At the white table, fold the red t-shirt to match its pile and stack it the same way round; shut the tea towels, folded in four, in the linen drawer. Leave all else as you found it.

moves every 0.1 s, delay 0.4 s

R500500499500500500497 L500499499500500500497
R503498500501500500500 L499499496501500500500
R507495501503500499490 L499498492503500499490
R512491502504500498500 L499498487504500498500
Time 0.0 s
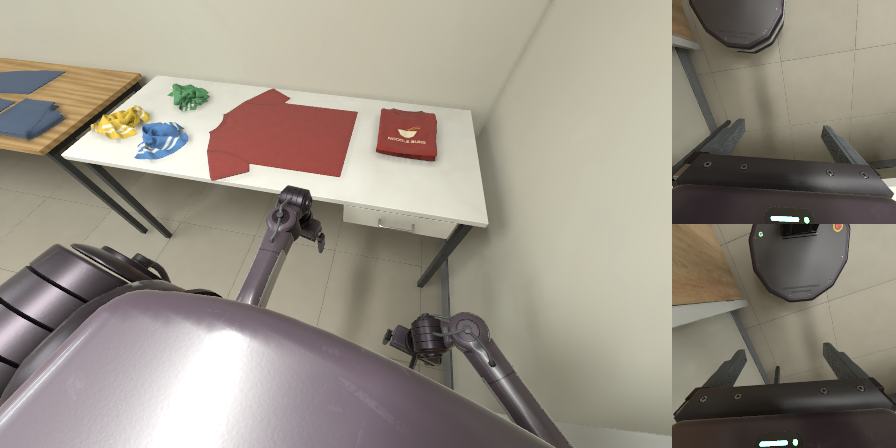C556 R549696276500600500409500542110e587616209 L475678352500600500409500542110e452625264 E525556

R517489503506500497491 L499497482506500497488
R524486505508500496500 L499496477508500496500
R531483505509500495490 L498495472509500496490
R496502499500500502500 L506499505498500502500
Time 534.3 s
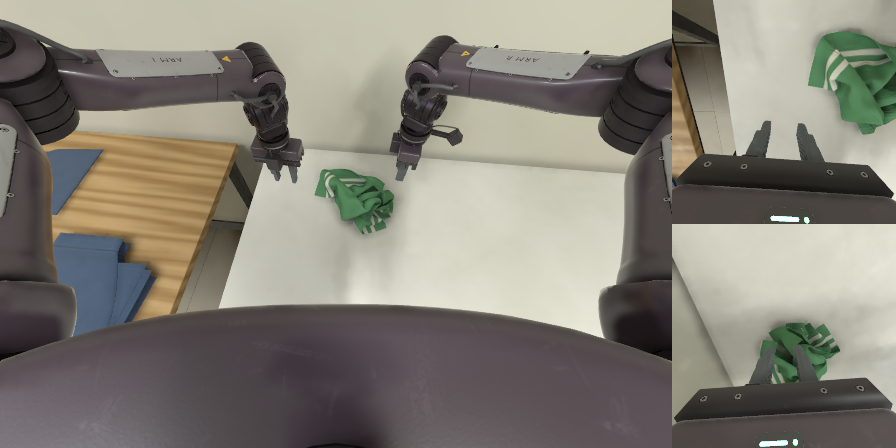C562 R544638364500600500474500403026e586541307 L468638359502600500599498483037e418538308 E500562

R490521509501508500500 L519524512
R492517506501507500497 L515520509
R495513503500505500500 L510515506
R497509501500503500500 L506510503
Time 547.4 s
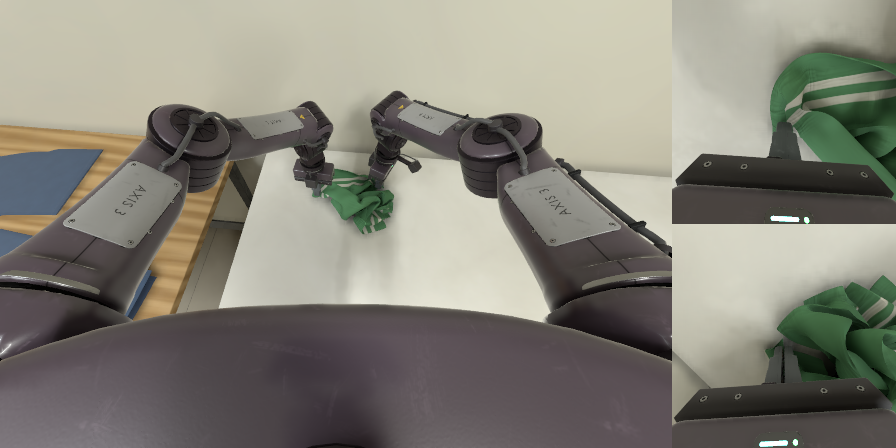C562 R536669376500600500448500414002e557566312 L484670369502600500598498481000e450563312 E500562

L496496498
L498493498500500500520
L499489498
L499488498500500500540
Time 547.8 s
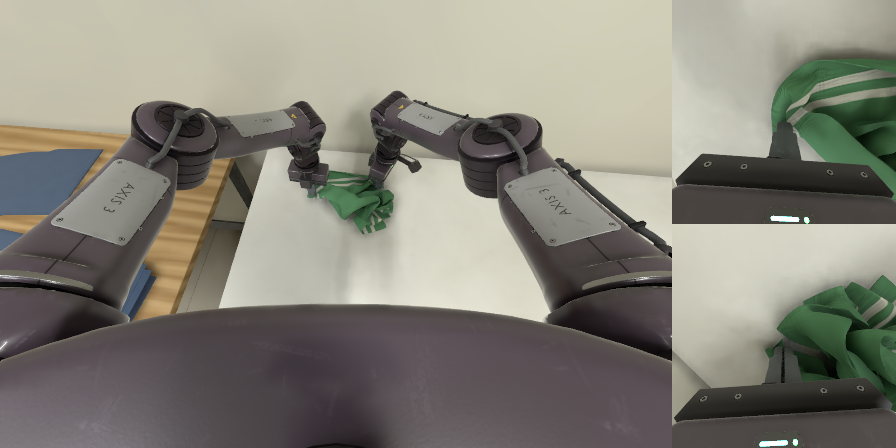C562 R536669376500600500448500414002e557566312 L481670369502600500598498481000e446562312 E500562

L499490498
L500494498
hold
hold
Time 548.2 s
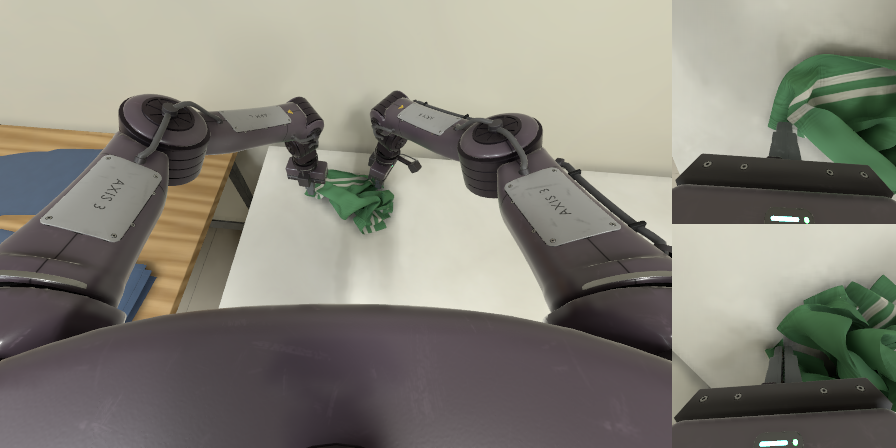C562 R536669376500600500448500414002e557566311 L480667369502600500598498481000e444560313 E500562

hold
hold
hold
L498499498500498500500
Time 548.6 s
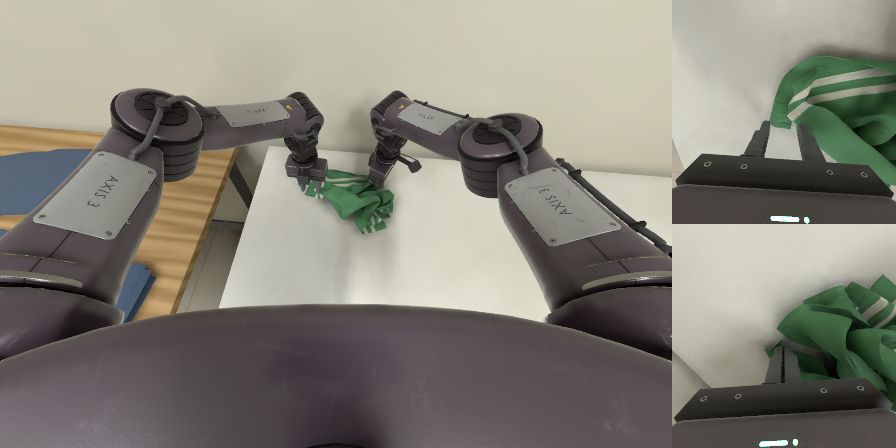C562 R536669376500600500448500414002e557566312 L480665369502600500598498481040e443558313 E500562

L497499498500496500500
L496499497500493500500
L495499497500491501497
L493499497500489501500
L492499498500487500500
L492499498500486500500
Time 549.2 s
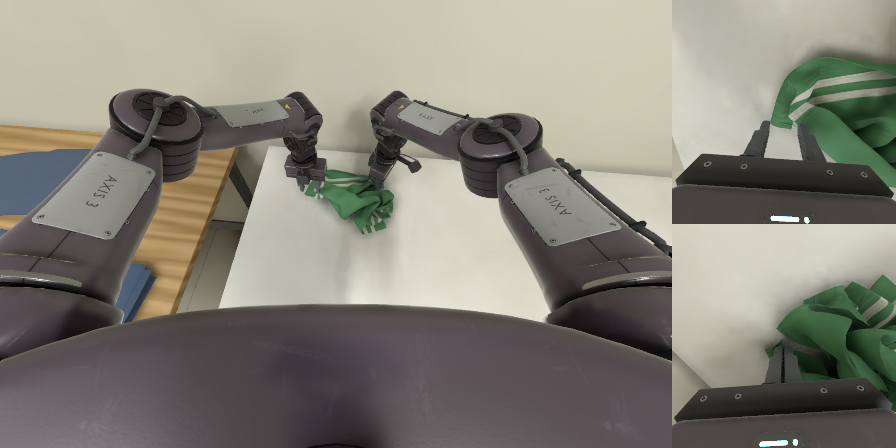C562 R536669376500600500448500414002e557566311 L480665369502600500599498485040e442559313 E500562

L491500497500486501500e499501499
L493502497500487500500
L495503498500490500500
L496506498
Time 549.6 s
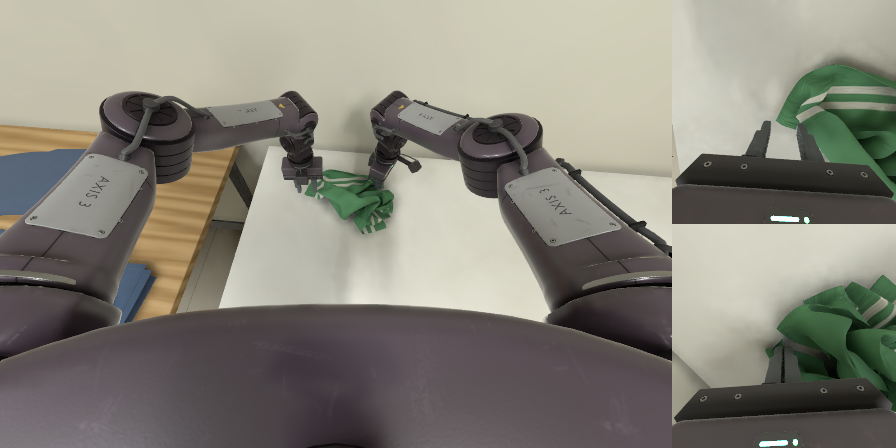C562 R536669376500600500448500414002e557566312 L477665369502600500600498503037e440559313 E500562

L498507498500498500500
L500506498
L501504498
L502502498
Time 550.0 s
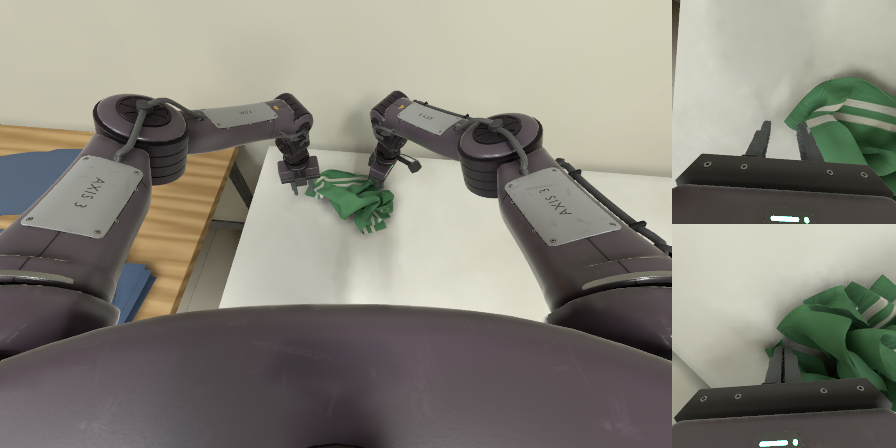C562 R536669376500600500448500414002e557566312 L474666368501600500598499520037e438560312 E500562

L503501499
L504500500
L504500499
L502500498
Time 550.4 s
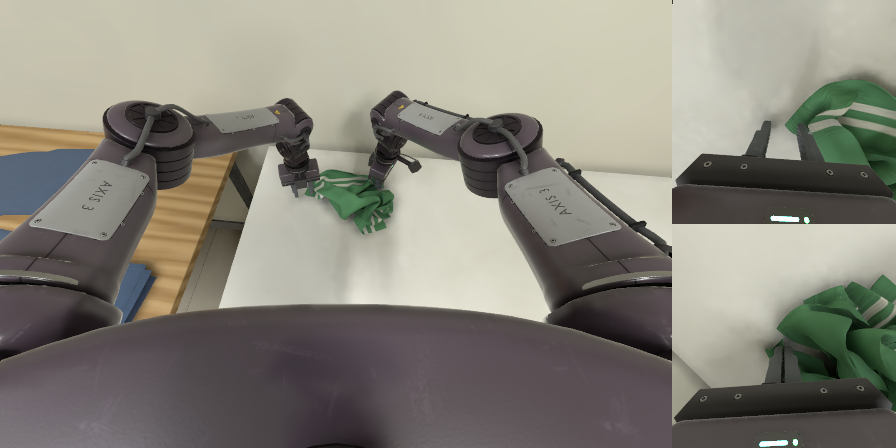C562 R536669376500600500448500414002e557566311 L474669368501600500598499521037e439562312 E500562

L500501498
hold
L499500498
hold
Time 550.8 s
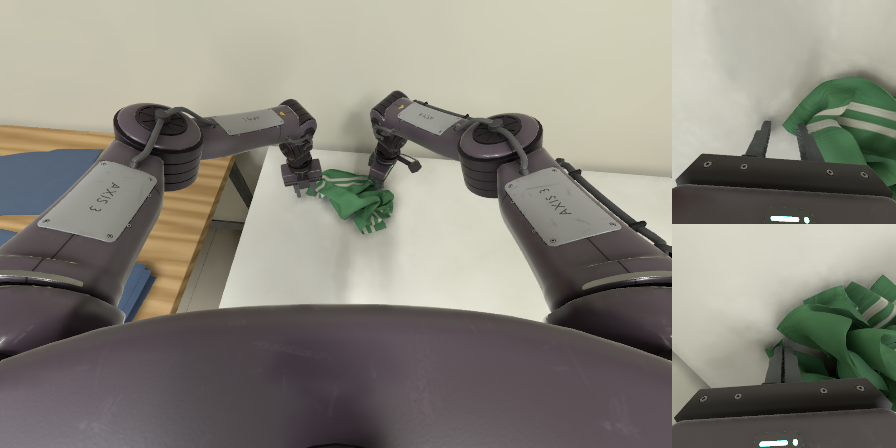C562 R536669376500600500448500414002e557566311 L476670368501600500598499521037e441563312 E500562

hold
L500500498500500500495
hold
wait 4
L499500498500500501496
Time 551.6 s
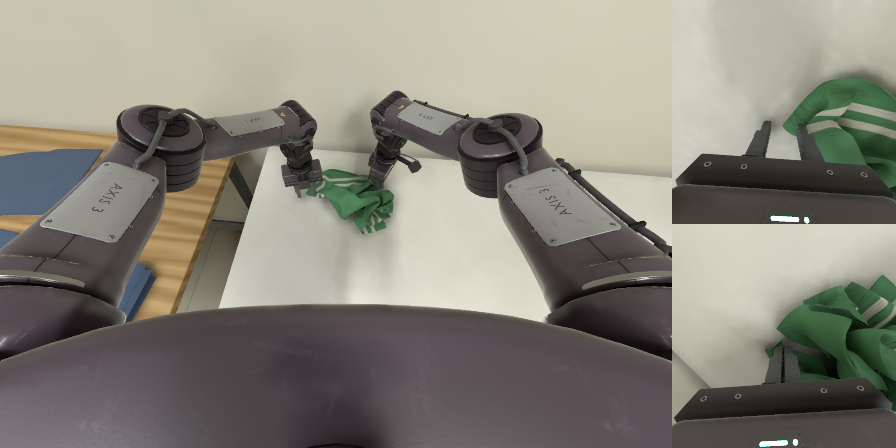C562 R536669376500600500448500414002e557566312 L476670369501600500598499521037e442563312 E500562

L500500498
L501500498500500500496
L502500498
L502500498500500500496
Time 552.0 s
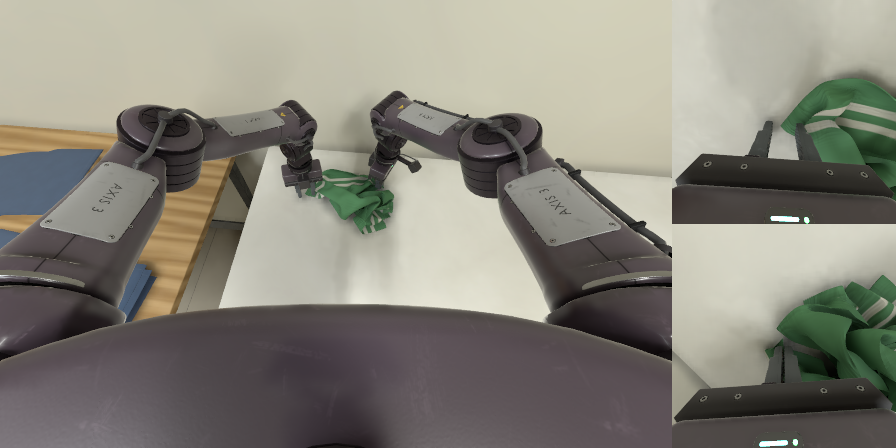C562 R536669376500600500448500414002e557566312 L476670369501600500598499521032e442563312 E500562

L502500498
L501500498500500500496
L502500498
L502500499500500500496
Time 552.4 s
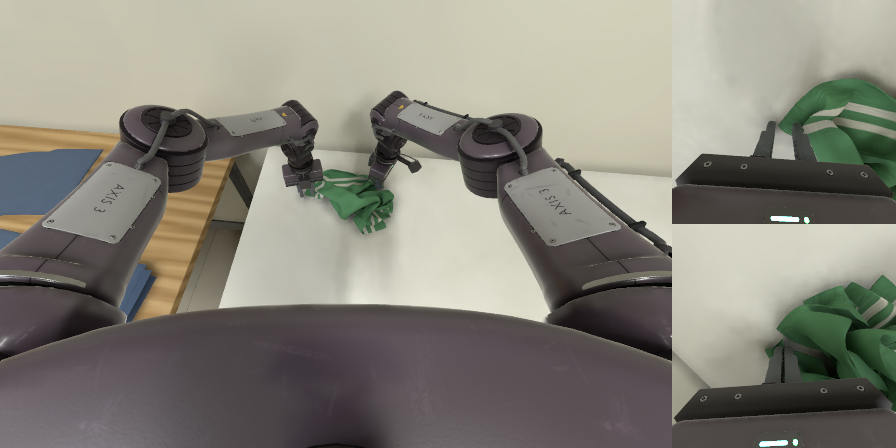C562 R536669376500600500448500414002e557566312 L477670369501600500598499521024e442563312 E500562

L502500499
L501500498500500500497
L502500498
L502500498500500500497
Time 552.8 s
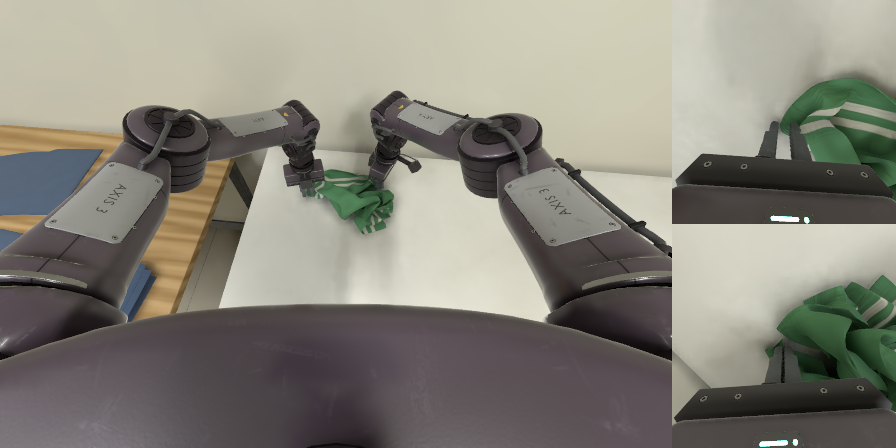C562 R536669376500600500448500414002e557566312 L478670369501600500598499521016e443564312 E500562

L502500498
L501500498
L502500498
L502500498
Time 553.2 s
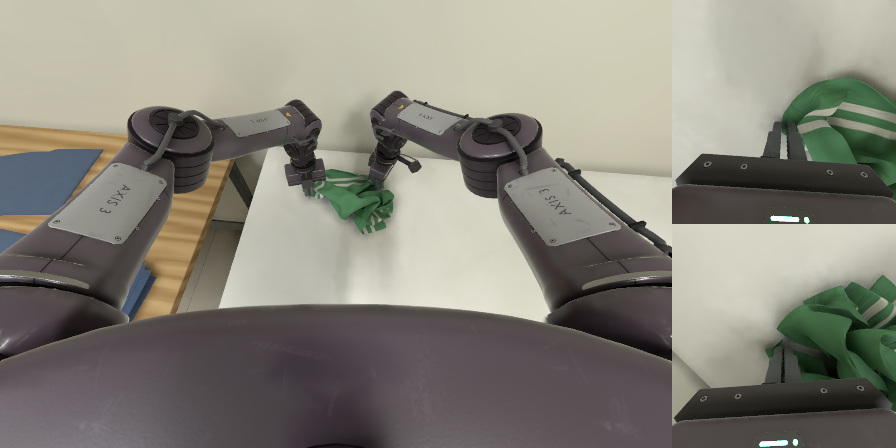C562 R536669376500600500448500414002e557566312 L479670369501600500598499521008e445564312 E500562

L502500498
L502500498
hold
hold
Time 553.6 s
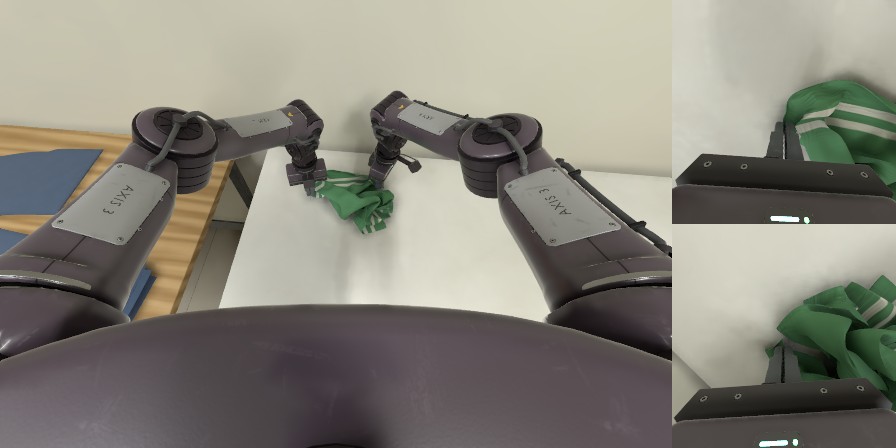C562 R536669376500600500448500414002e557566312 L479670370501600500598499521002e446564312 E500562

hold
R500495497 L499496497500503500500
R500491496500499500500 L498492497500506500500
R501486496500498500500 L496487497501508501500
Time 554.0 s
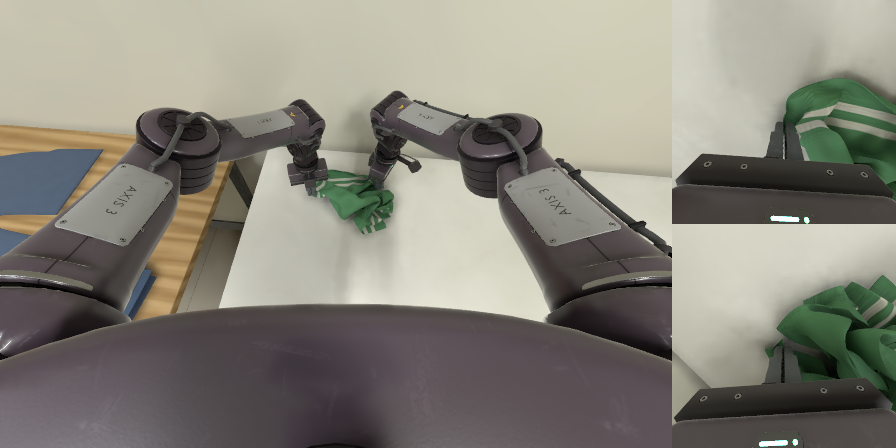C562 R536669376500600500448500414002e557566312 L480670370501600500598499521002e447564312 E500562

R500482496500497500500e505486502 L496483497501511501500
R499478493501496500500 L495480497501514501500
R499474492502494499500 L493479496501517501500
R498473492503493499500 L492480496501518501500
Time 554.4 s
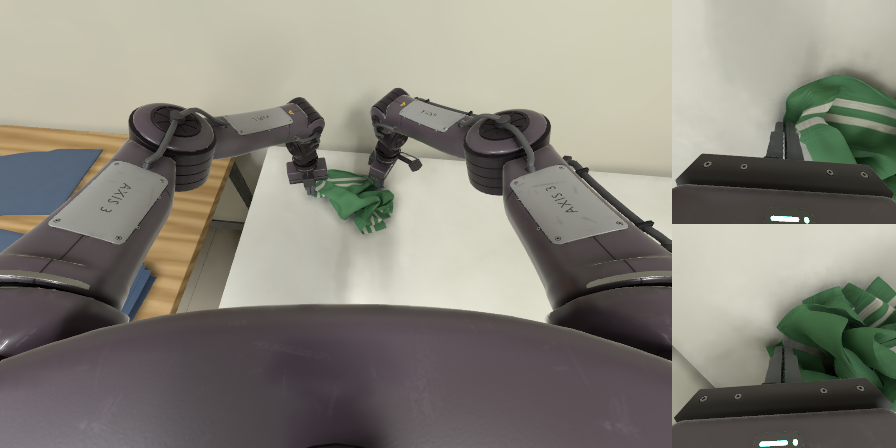C562 R536667376500600500449500414002e558564312 L480668369501600500599499515002e445563312 E500562

R497474492503492499500 L493481497502518500500
R497474492503491499500 L494481497503518500500
R496474492504491499500 L493481497502517501500
R496474491504492499500 L493482497502517501500
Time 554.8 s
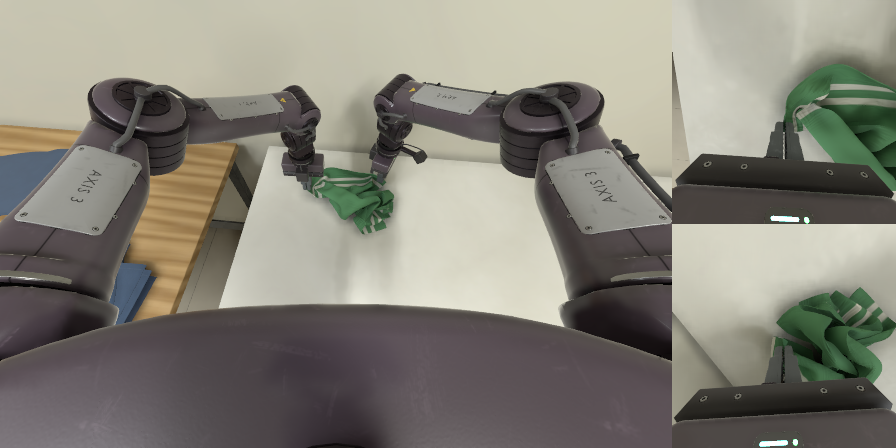C562 R535657374501600503456503410002e566556313 L477660369499600502600501492002e440555313 E500562

R496475491504493499500 L493482497502518501500
R495475491506493499500 L493481496502518501500
R495475491507493499500 L493481496503517500500
R494475490508493499500e510484495 L492480495503517501500
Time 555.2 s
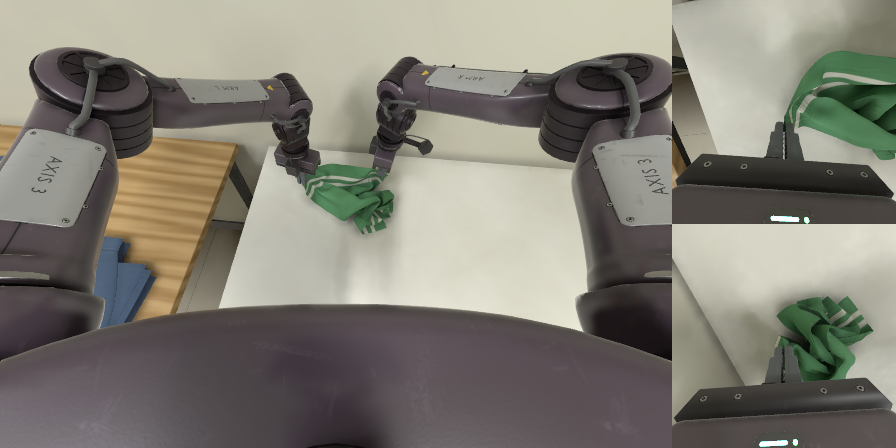C562 R533646371501600509468509406002e574548312 L475652368500600506594502466002e433547313 E500562

R494476490508494499500 L491479494504517502500
R494476490508494498500 L491478493506516503500e488479493
R494475491508493498500 L490477492507515504500e489478492
R494475491508493499500 L489476491508515504500
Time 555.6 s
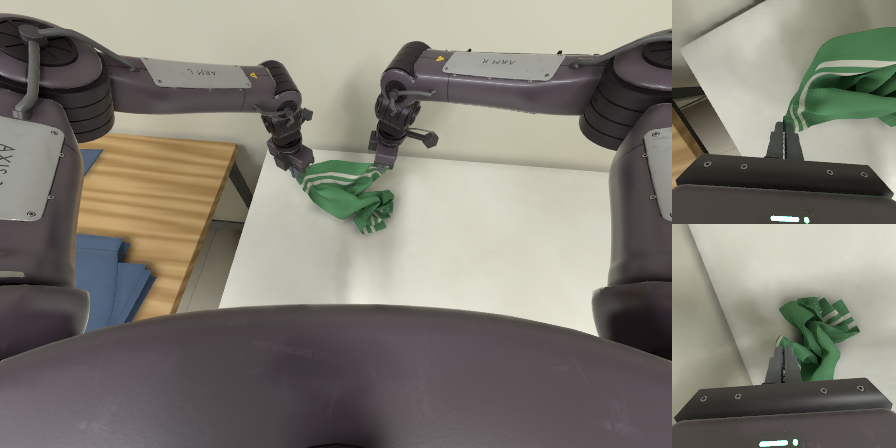C562 R531635368501598518478518404001e581541309 L471644367501600510581505442002e427540311 E500562

R494476491508494499500 L488476490508515504500
R493475492509494498500 L488476490508515505500e478489487
R493474494509495498500 L488475490508515505500e474498487
R493474495509497499500 L488475491508515504500e473500485
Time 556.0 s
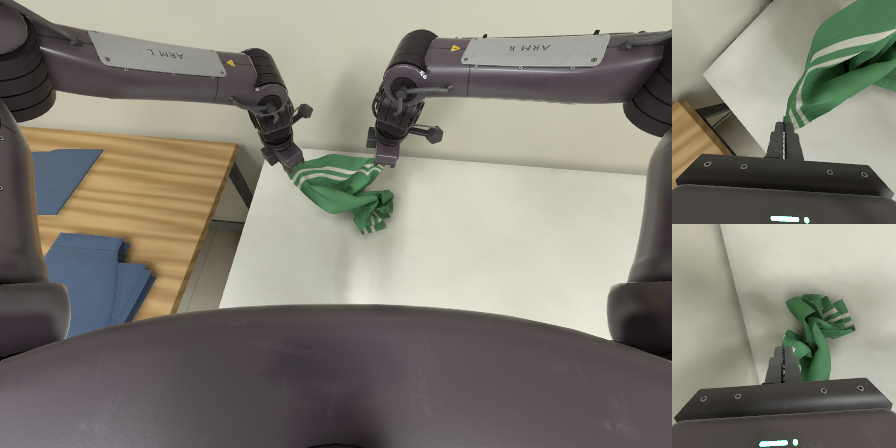C562 R529624364501595530488530405001e586533306 L467634364499598519564515425002e420530308 E500562

R494475496510498499500 L489475492508515504500e478494484
R494474497511498499500 L489473493509514505500
R494474497511499500500 L490471495510513506500
R494474498510499500500 L489469497512511506500
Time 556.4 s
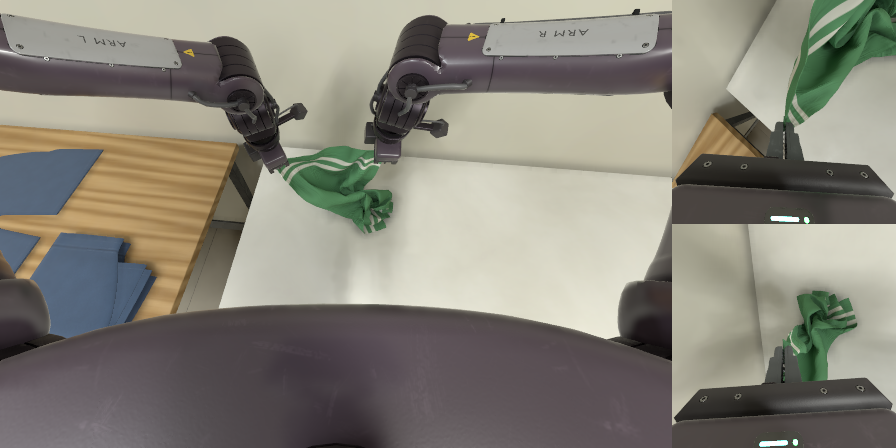C562 R526613362500590543496543410001e589528304 L462623360498595532543529415002e410524302 E500562

R495474499510499499500e496488497 L489467499513510506500
R494474499511499499500e495487497 L489466501513509506500
R494474499511499499500e496489497 L490465503513508506500
R496473500510500500500e497491497 L491465503514508505500
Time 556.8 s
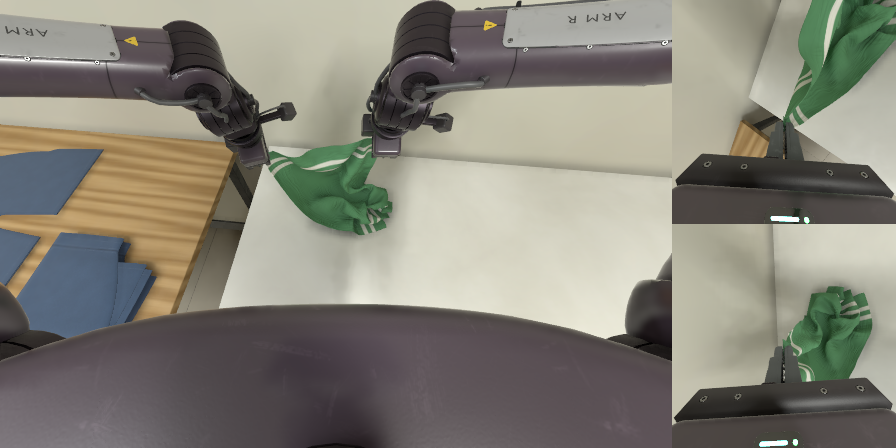C562 R523602361500582557499557418001e591523301 L457611358499589546522545413002e400520293 E500562

R496473501510500500500e496489496 L492465503514507504500e481509481
R496473501510500500500e493484494 L492465503513503503500e482511485
R497475501510500500500e492480493 L492466503513501501500e489505485
R497477501509500500500e493484494 L494470503511500500500e492501488
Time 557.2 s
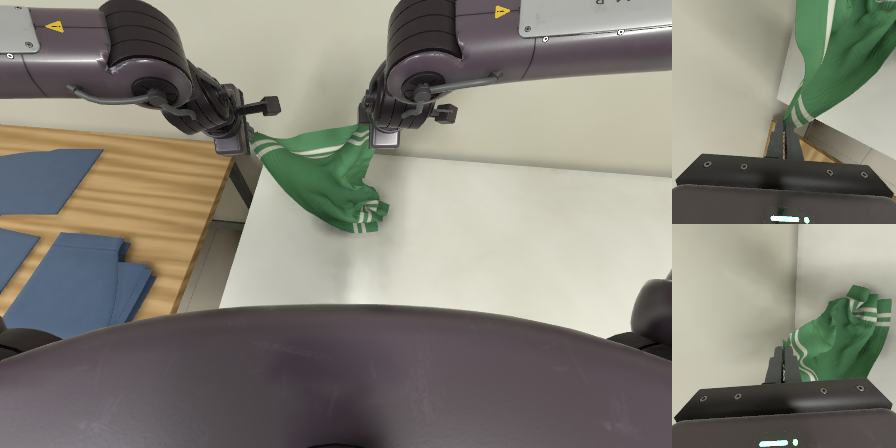C562 R521591361500573569501569427001e589518300 L453596360499578563506563422002e393516284 E500562

R498481500507500500500e495491496 L496475503509500500500
R499486500505500500500e496493497 L498481502507500500500
R500490500504500500500e496493497 L499486501505500500500
R501494500e498495498 L500492500503500500500
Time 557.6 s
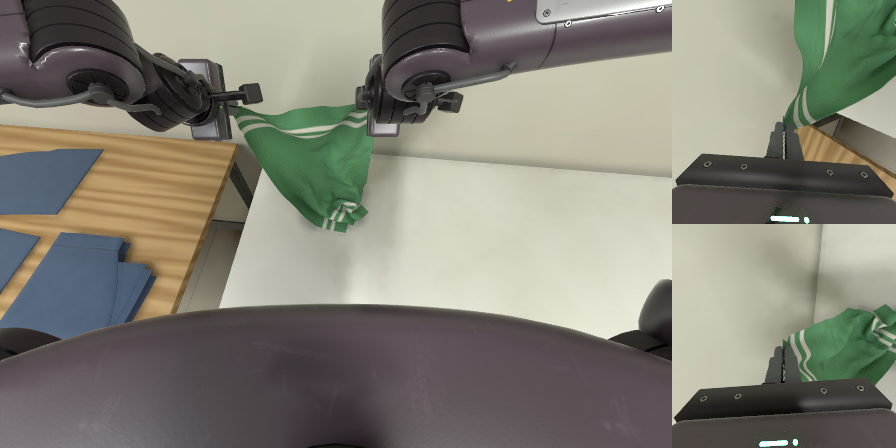C562 R519580362500562579500579438001e587510297 L449581361500564577500577436002e385519275 E500562

L501497499
hold
hold
hold
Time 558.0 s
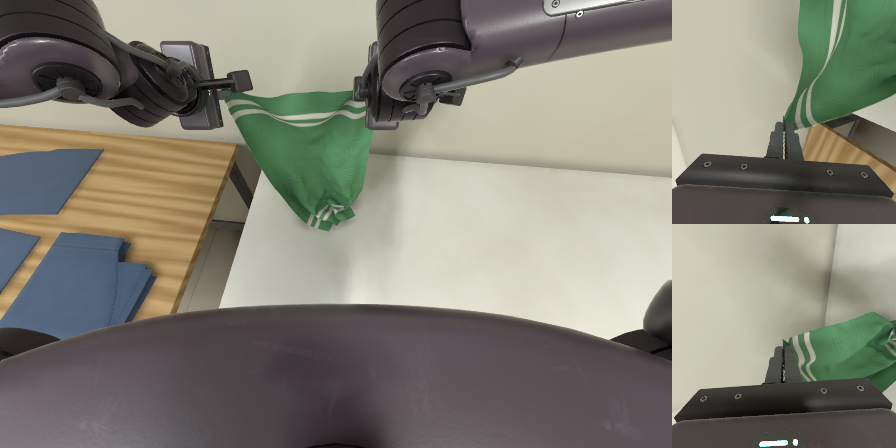C562 R518574363500556583500583444001e585506295 L448574363500556583500583444002e382520271 E500562

hold
R501500499 L503499499
R501500500
L502499500
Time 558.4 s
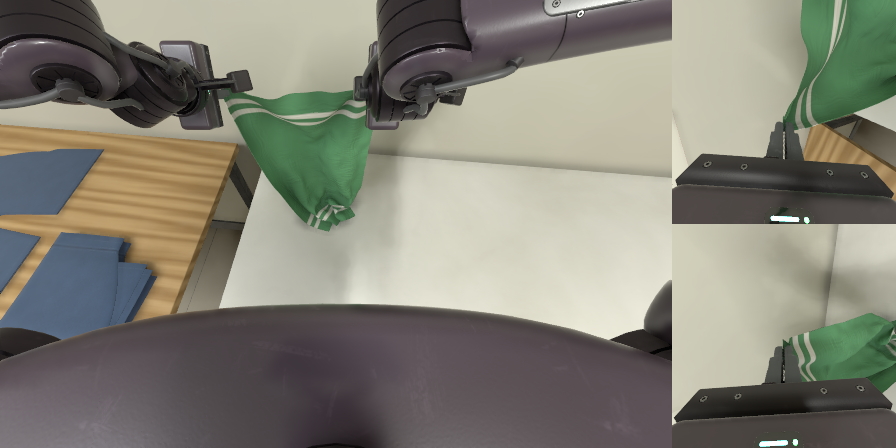C562 R518574363500556583500583444001e585506295 L448574363500556583500583444002e382520271 E500562

hold
hold
L501499498
R501497498 L501497498
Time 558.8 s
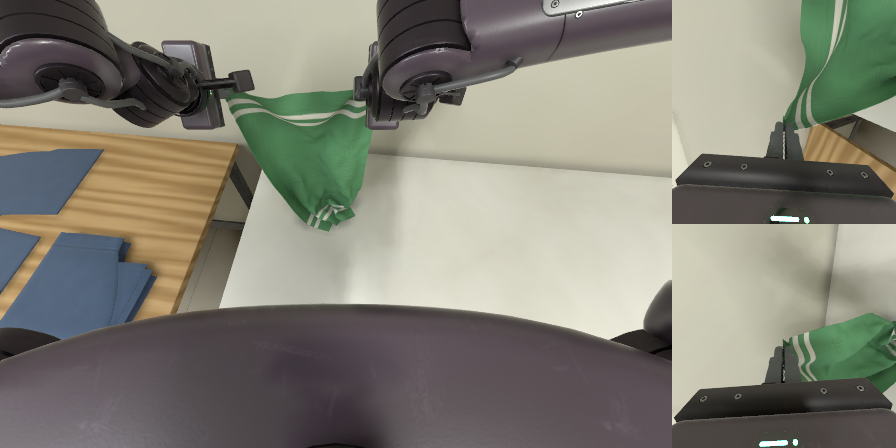C562 R518574363500556583500583444001e585506295 L448574363500556583500583444002e383520272 E500562

R501492498e500494501 L501492498e502492502
R501485499e499487501 L501485499e502485503
R501479499e500482501 L501479499e502480503
R501475498e500480500 L501475498e501478502
R501473498e501478499 L501472498e502477501
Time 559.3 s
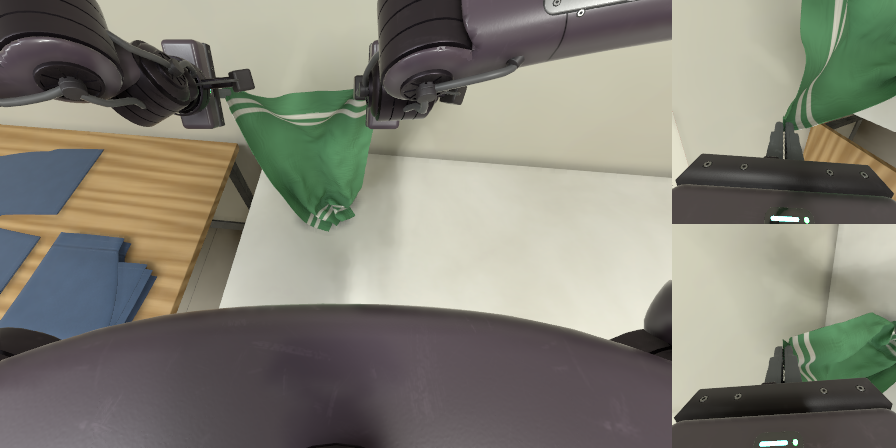C562 R518574363500556583500583444001e585506295 L448574363500556583500583444002e383520272 E500562

R501476499e500480500 L501476498e502479502
R501479499e500481501 L501479499e501480503
R501480499e499481502 L501480499e501479503
R501478499e500480501 L501478499e501478502
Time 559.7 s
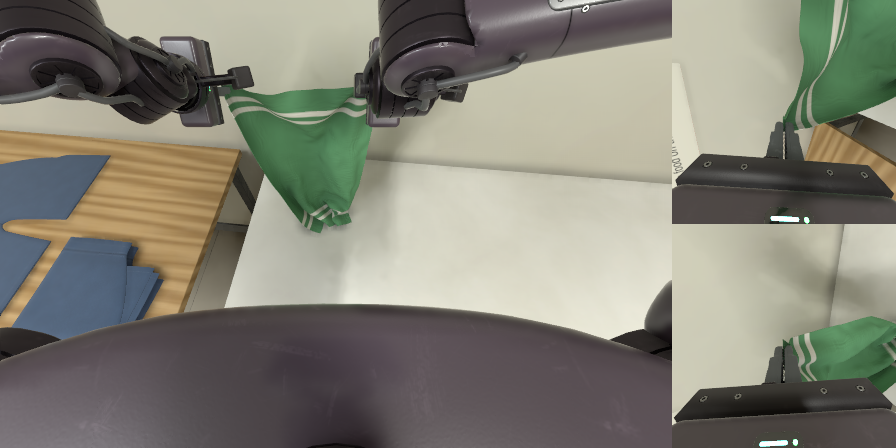C562 R518573363500556583500583444001e585507294 L448573363500556583500583444002e383520271 E500562

R501478498e500480501 L501478498e501479502
R501478498e499480501 L501478498e501479502
R501478498e499480501 L501478498e501479502
R500479498e499481501 L501479498e502479502
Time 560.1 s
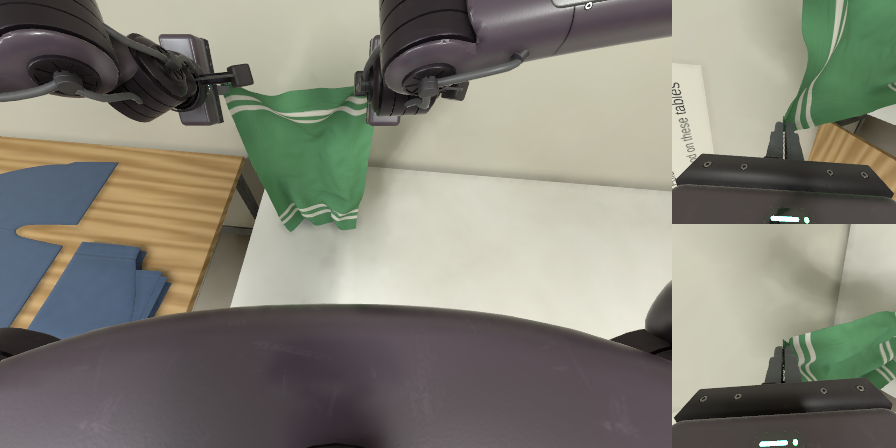C562 R518573363500556583500583444001e586507294 L448573363500556583500583444002e383520271 E500562

R501480499e500482501 L501480499e502480502
R501480499e500482501 L501480499e501481503
R501482499e499482503 L501482499e501481503
R501488498e498485504 L501488498e501483503
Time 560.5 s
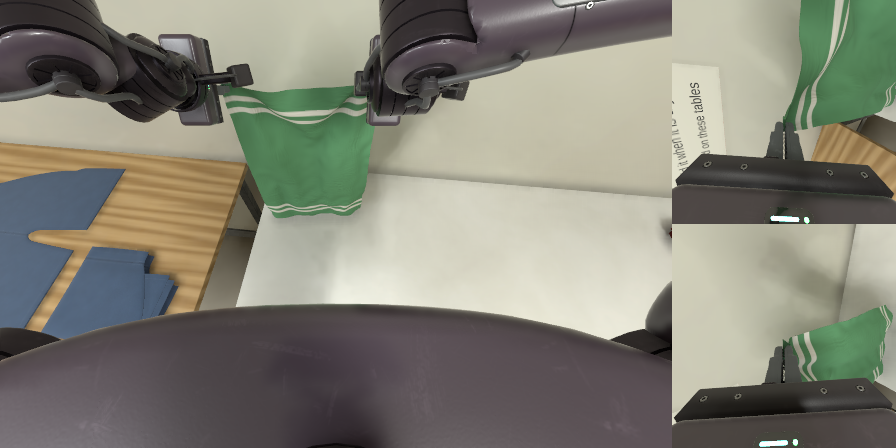C562 R518572363500556583500583444001e586506294 L448572363500556583500583444002e383520271 E500562

R501494498 L501494498
hold
hold
hold
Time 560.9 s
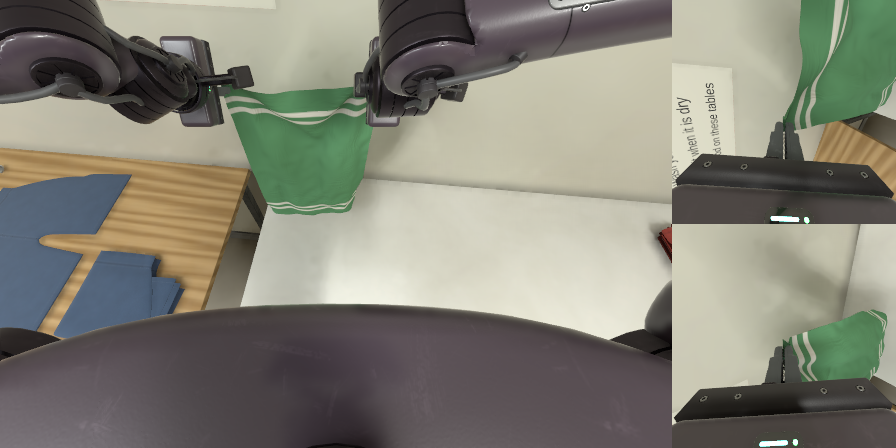C562 R518573363500556583500583444001e585506294 L448574363500556583500583444002e383520271 E500562

hold
hold
B499498500
B498492499
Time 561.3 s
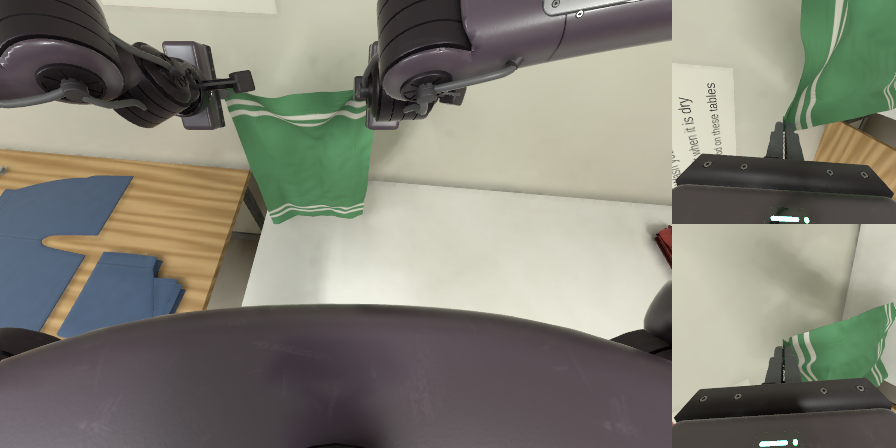C562 R518574363500556583500583444001e585506295 L448574363500556583500583444002e383519271 E500562

B497486499
B496479498
B494473497
B492467496
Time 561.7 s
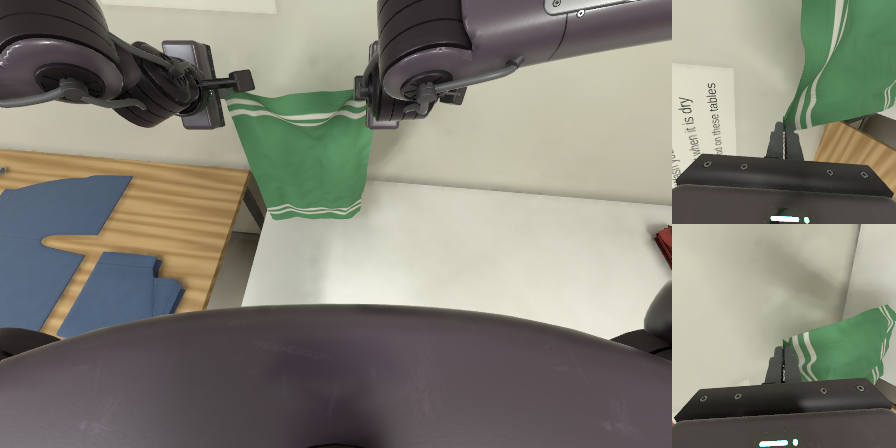C562 R518574363500556583500583444001e585506294 L448574363500556583500583444002e383519271 E500562

R503499498 B491462496
B490458496
B489453496
B488449495
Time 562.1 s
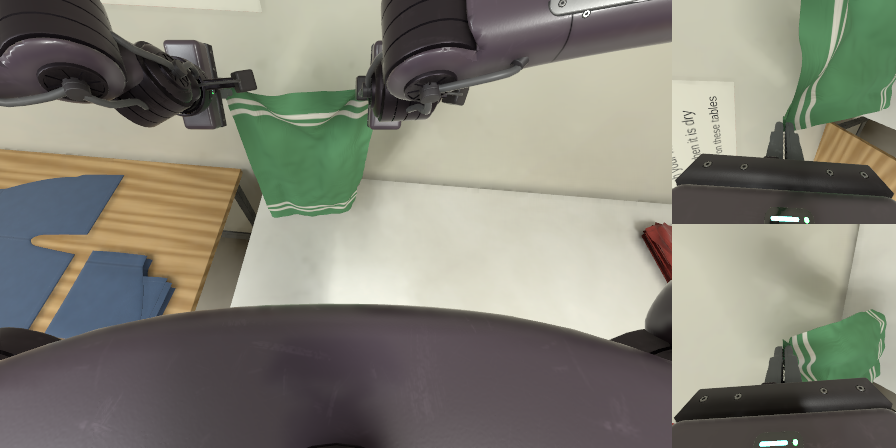C562 R519574363500556583500583444001e585506294 L449574363501556583500583444002e383519272 E500562

B487445494
B486442494
B485439494
B485436494
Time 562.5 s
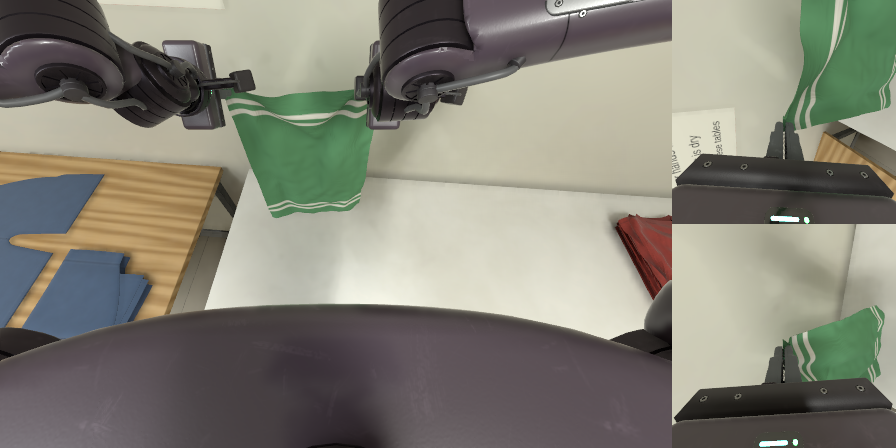C562 R519574363500556583501583444001e583506295 L449574363500556583500583444002e381519272 E500562

B484435493
B484434493
B484434493
B485434494
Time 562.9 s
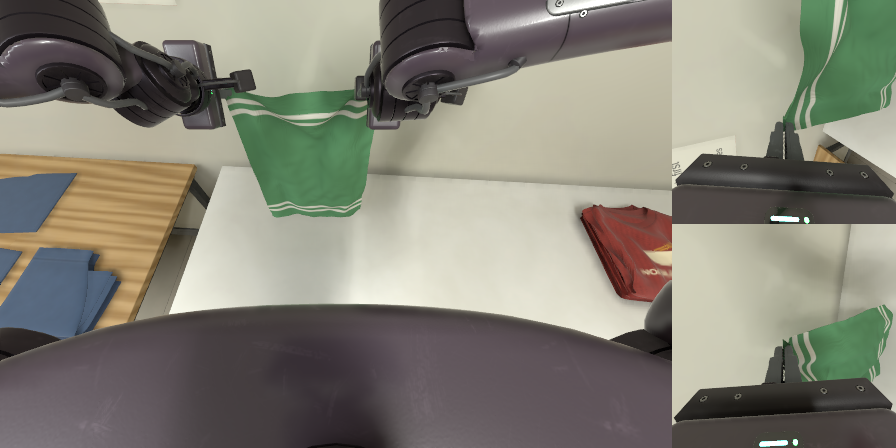C562 R519574363500556583500583444001e582506295 L449574363500556583500583444002e380519272 E500562

B485436494
B485437493
B485439493
B486441494
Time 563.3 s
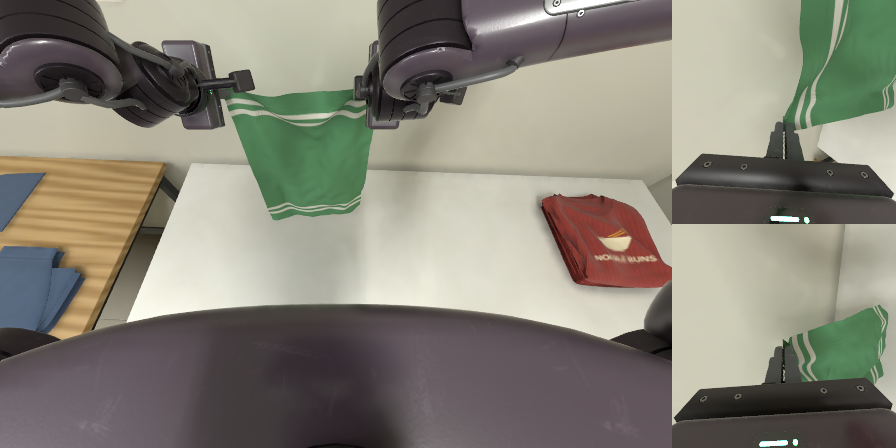C562 R518574363500556583500583444001e581506296 L448574363500556583500583444002e379519272 E500562

B487445495
B488449495
B489453495
B490457496
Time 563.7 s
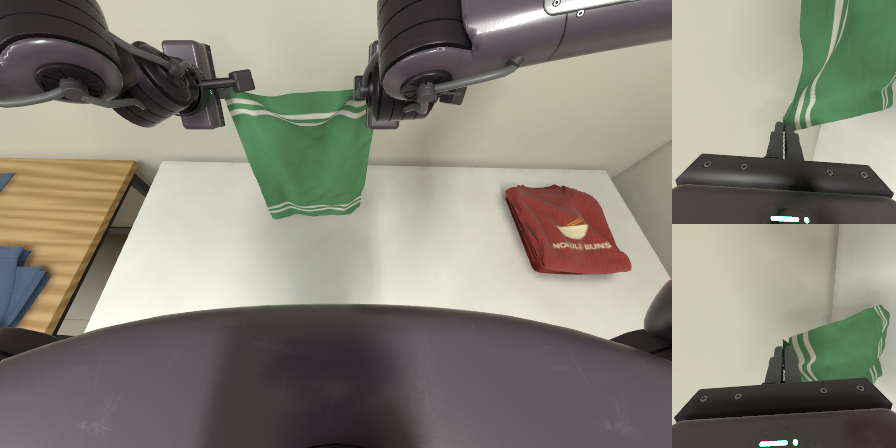C562 R518574363500556583500583444001e581506295 L448574363500556583500583444002e379519272 E500562

B491462497
B492468497
B494474497
B495479498
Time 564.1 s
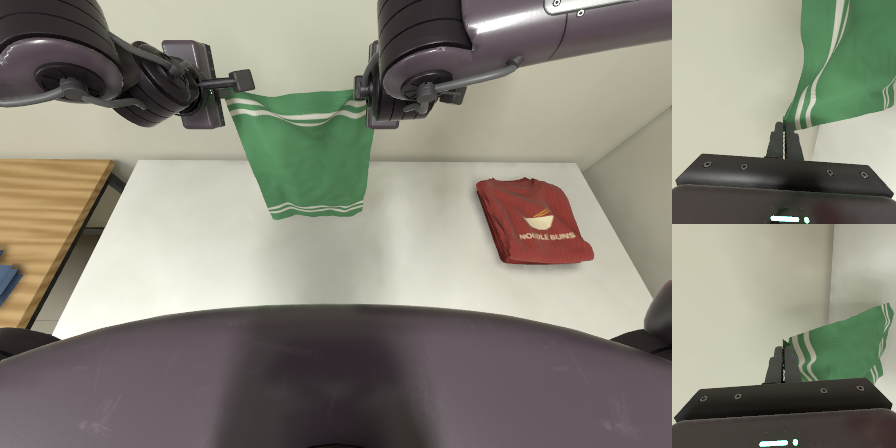C562 R518574363500556583500583444001e582506295 L448574363500556583500583444002e380519272 E500562

B497485499
B498492499
hold
hold
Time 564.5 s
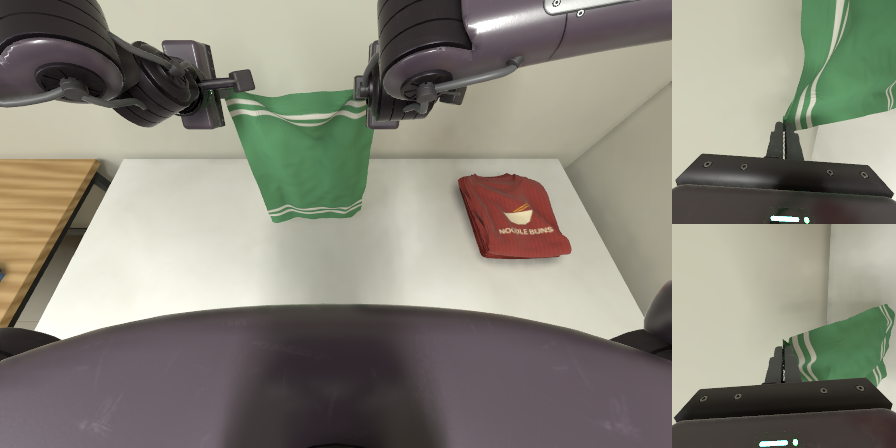C562 R518574363500556583500583444001e583506295 L448574363500556583500583444002e381519272 E500562

hold
hold
hold
hold
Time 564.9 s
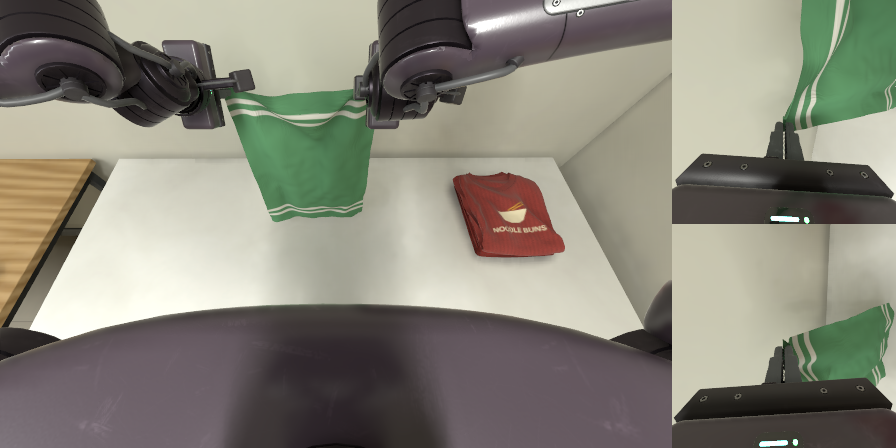C562 R518574363500556583500583444001e584506295 L448574363500556583500583444002e382519272 E500562

hold
hold
hold
hold
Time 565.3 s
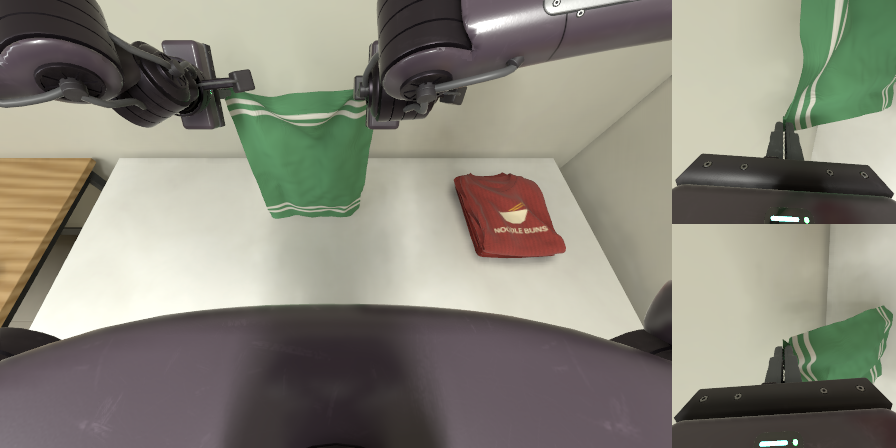C562 R518574363500556583501583444001e586506294 L448574363500556583500583444002e383519271 E500562

R501500501500500500500 L500500501
R501501503499500500500 L500501503499500500500
R502503506498500500500 L499502506497500500500
R502504509497500500500 L499503509497500500500
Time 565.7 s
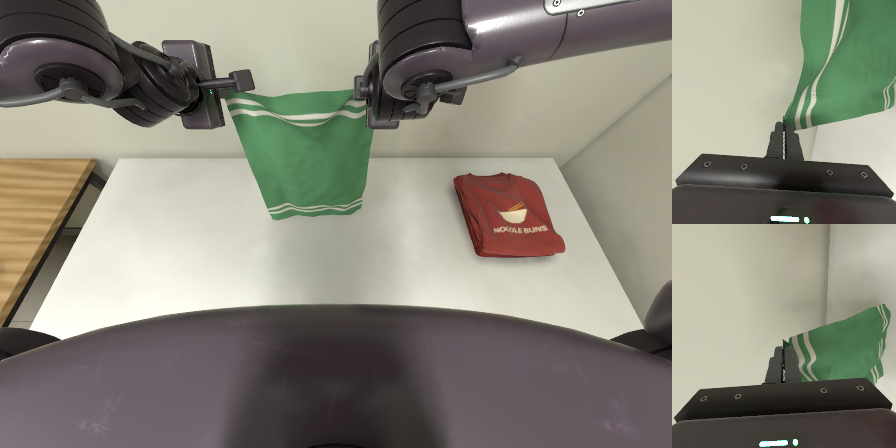C562 R518574363500556583500583444001e585506295 L448574363500556583500583444002e383519271 E500562

R502505512496500501500 L498505512496500500500
R501506514495500501500 L497506514495500500500
R502506515495500500500 L496506515495500500500
R501506514495500500500 L497506514496500500500
